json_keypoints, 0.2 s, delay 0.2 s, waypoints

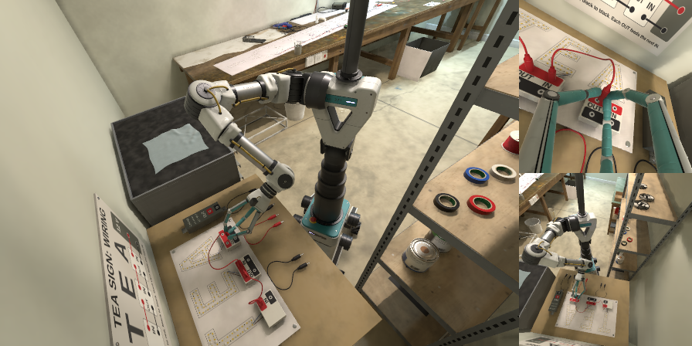R 583 -212 75, 75 -41 -52, -49 -87 -3, 7, tips 0 -14 199, 4 6 197, -5 6 197. Base. Camera 860 178 835, -56 -42 -72, -50 86 -11
{"arm": {"points": [493.1, -163.2, 137.4, 589.6, -200.3, 75.0, 576.5, -223.4, 74.1], "thumb": [0.0, -13.9, 198.6], "index": [3.9, 6.4, 196.5], "middle": [-4.7, 6.1, 196.9]}, "base": [0.0, 0.0, 0.000]}

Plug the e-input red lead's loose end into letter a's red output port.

{"arm": {"points": [500.7, -168.0, 121.5, 599.8, -210.7, 68.1, 589.9, -228.0, 67.3], "thumb": [0.0, 1.9, 193.7], "index": [-7.4, -4.5, 190.9], "middle": [7.7, -4.7, 190.3]}, "base": [0.7, -0.1, 0.000]}
